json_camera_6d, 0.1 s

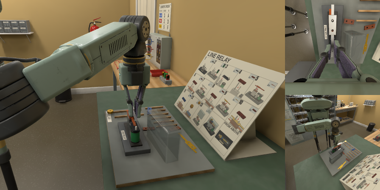R -26 49 649, -2 93 37, 97 -7 22, 7. Base. Camera 1266, 1 -93 -37
{"arm": {"position": [-0.026, 0.049, 0.649], "rotation": [-0.229, -0.361, 0.904, 0.973, -0.070, 0.219], "gripper": 0.007}, "base": [0.000, 0.000, 0.000]}

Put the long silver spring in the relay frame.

{"arm": {"position": [-0.026, 0.053, 0.651], "rotation": [-0.230, -0.361, 0.904, 0.973, -0.070, 0.219], "gripper": 0.000}, "base": [0.000, 0.000, 0.000]}
